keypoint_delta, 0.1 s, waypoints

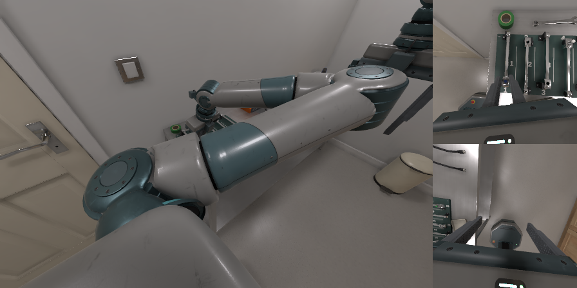R 395 222 346, 0 100 0, 59 0 -81, 128. L -87 436 484, -26 94 23, 68 0 74, 24. Camera 516, 0 69 73, 100 0 0

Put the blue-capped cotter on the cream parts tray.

R500500500500500500500500500 L500516500
